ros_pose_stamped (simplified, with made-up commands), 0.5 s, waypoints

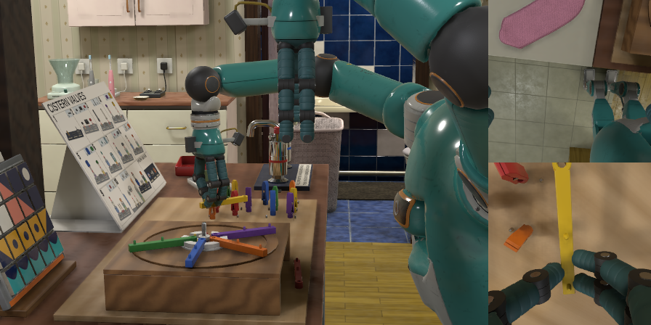R 514 -312 68, -4 4 -100, -57 82 6, 6, tips 0 -13 145, 12 10 146, -12 10 146. L 345 296 324, 0 0 -100, 0 -100 0, 126, tips 0 75 145, 12 -74 147, -12 -74 147. Base. Camera 353 1223 466, 6 -98 -20, -100 -6 -2
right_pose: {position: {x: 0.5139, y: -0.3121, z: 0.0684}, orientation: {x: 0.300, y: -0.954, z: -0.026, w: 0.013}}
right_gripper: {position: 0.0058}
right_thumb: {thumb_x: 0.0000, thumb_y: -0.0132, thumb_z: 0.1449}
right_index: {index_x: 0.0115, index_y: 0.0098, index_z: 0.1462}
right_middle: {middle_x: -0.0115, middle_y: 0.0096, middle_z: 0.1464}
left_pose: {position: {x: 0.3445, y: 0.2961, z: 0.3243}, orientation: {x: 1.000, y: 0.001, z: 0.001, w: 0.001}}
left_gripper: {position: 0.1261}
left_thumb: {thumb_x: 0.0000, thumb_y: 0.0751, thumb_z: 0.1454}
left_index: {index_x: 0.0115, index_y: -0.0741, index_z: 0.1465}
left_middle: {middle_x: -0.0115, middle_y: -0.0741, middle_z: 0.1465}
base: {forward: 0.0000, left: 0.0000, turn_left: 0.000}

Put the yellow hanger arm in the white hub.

right_pose: {position: {x: 0.5401, y: -0.1921, z: 0.1072}, orientation: {x: 0.040, y: -0.999, z: -0.023, w: 0.003}}
right_gripper: {position: 0.0000}
right_thumb: {thumb_x: 0.0000, thumb_y: -0.0009, thumb_z: 0.1392}
right_index: {index_x: 0.0115, index_y: 0.0007, index_z: 0.1423}
right_middle: {middle_x: -0.0115, middle_y: 0.0003, middle_z: 0.1422}
